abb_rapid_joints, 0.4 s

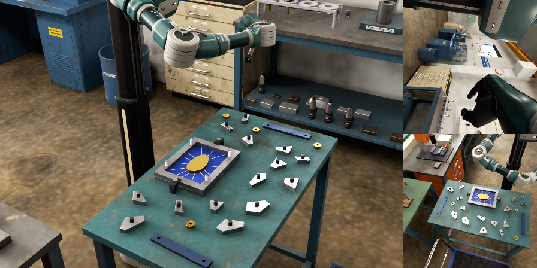R joints 71 27 -85 91 -26 65 33, 402 148 380, -6 89 -45, -94 10 32, 14, tips 15 27 124, 15 67 125, 6 44 74, -10 40 66, -21 39 60. Torso joints 915. Base. Camera 1051 -1426 993, -42 74 -53, 88 48 -3
MoveAbsJ [70.5,27.4,-84.9,91.1,-26.3,65.0,32.8], vmax, fine, tool0;
g_MoveTo 13.5;
Set_thumb [15.2,26.7,124.2];
Set_index [15.1,66.8,125.1];
Set_middle [6.3,43.7,74.3];
Set_ring [-9.6,40.4,66.3];
Set_little [-21.3,39.4,59.8];
Set_torso [915.1];
Set_base [0.0,0.0,0.0];

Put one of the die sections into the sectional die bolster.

MoveAbsJ [85.9,20.9,-97.6,85.8,-37.3,82.8,31.7], vmax, fine, tool0;
g_MoveTo 13.6;
Set_thumb [15.3,26.6,124.2];
Set_index [14.9,67.2,125.1];
Set_middle [6.2,43.6,74.3];
Set_ring [-9.7,40.4,66.3];
Set_little [-21.2,39.4,59.8];
Set_torso [915.9];
Set_base [-0.1,-0.1,0.0];
